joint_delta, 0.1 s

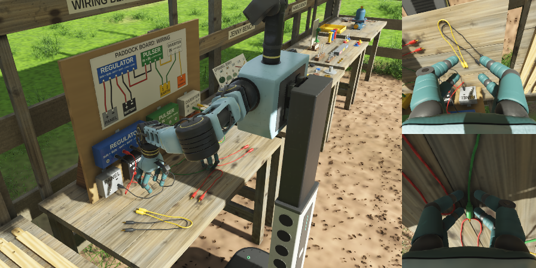R joints 56 24 -106 89 56 -62 99, 361 -64 21, 0 1 -100, 94 -35 0, 17, tips 19 -17 131, 19 17 131, -19 17 131, -19 -17 131. L joints 69 109 -92 134 78 -66 -72, 296 402 236, 7 -1 -100, 17 99 0, 35, tips 19 26 131, 19 -26 131, -19 -26 131, -19 26 131. Torso joints 856. Base. Camera -411 1101 992, 50 -71 -49, -82 -57 -2

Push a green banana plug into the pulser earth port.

R499497498495499497500493t500505498i500493497m500493498r500507498 L500500500500500500499501t500500500i500500500m500500500r500500500 B500500500
